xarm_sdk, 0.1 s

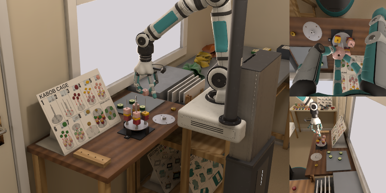R 433 51 1086, 0 0 -100, 79 61 0, 28, tips 0 -22 147, 108 -36 133, 14 19 147, -12 17 146, -104 -34 137. Base. Camera -640 1687 1918, 50 -76 -41, -84 -55 0
arm.set_servo_cartesian([433.4, 50.7, 1086.1, 179.9, -0.1, 127.7])
arm.set_gripper_position(149)
arm.move_thumb(0.0, -21.7, 146.6)
arm.move_index(108.2, -35.6, 133.4)
arm.move_middle(13.6, 19.3, 146.5)
arm.move_ring(-11.6, 16.5, 145.8)
arm.move_little(-103.9, -33.7, 136.5)
base.move(0.0, 0.0, 0.0)

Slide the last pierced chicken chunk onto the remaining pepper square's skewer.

arm.set_servo_cartesian([433.7, 49.5, 1083.8, 179.9, -0.1, 128.4])
arm.set_gripper_position(68)
arm.move_thumb(0.0, -18.4, 144.9)
arm.move_index(108.1, -35.6, 133.7)
arm.move_middle(12.3, 16.7, 145.8)
arm.move_ring(-11.5, 15.5, 146.0)
arm.move_little(-104.2, -33.4, 136.0)
